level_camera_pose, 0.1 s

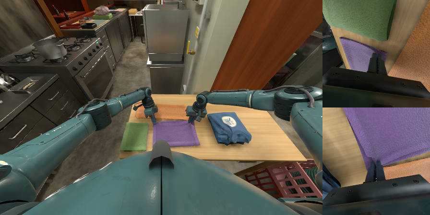R 192 590 399, -14 99 -1, -99 -14 1, 4. L -45 592 390, 23 90 -37, 10 35 93, 2. Base. Head 0 49. Camera 1429, 0 75 66, 100 0 0
R548648350486599499401486501004 L489648347523590463510535593002 B500500500 E500500

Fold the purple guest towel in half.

R548648350486599499401486501005 L489648348524590463510536593001
